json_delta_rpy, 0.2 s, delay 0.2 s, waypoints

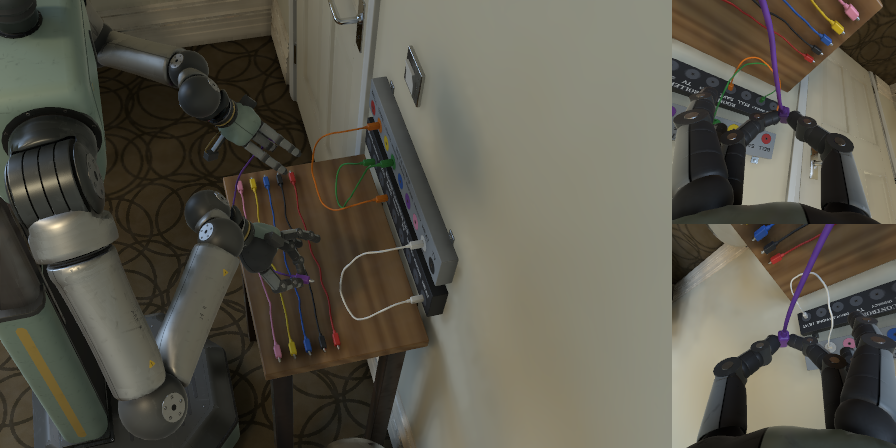R 415 -192 250, 62 -21 -75, 39 92 7, 6, tips 0 -13 144, 23 77 145, 0 10 146, -23 77 145. L 421 144 251, 54 15 -83, -43 90 -11, 6, tips 0 12 144, 23 -80 145, 0 -11 146, -23 -78 145. Base. Camera 241 -971 1551, 17 55 -82, 97 -24 4

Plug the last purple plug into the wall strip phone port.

{"right": {"position": {"x": 70.7, "y": -11.0, "z": 9.9}, "rotation": {"roll": 1.7, "pitch": 1.7, "yaw": 22.6}, "grip": 0.00, "thumb": {"thumb_x": 0.0, "thumb_y": 32.4, "thumb_z": -20.5}, "index": {"index_x": 0.0, "index_y": -0.1, "index_z": -0.1}, "middle": {"middle_x": 0.0, "middle_y": -45.1, "middle_z": -35.9}, "ring": {"ring_x": 0.0, "ring_y": -1.1, "ring_z": 0.9}}, "left": {"position": {"x": 78.9, "y": -55.8, "z": 14.7}, "rotation": {"roll": -1.7, "pitch": -2.7, "yaw": -13.0}, "grip": 0.00, "thumb": {"thumb_x": 0.0, "thumb_y": -31.8, "thumb_z": -20.0}, "index": {"index_x": 0.0, "index_y": 0.4, "index_z": 0.2}, "middle": {"middle_x": 0.0, "middle_y": 45.1, "middle_z": -35.1}, "ring": {"ring_x": 0.0, "ring_y": -0.8, "ring_z": 0.1}}, "base": {"forward": -0.2, "left": -0.2, "turn_left": 0.0}}
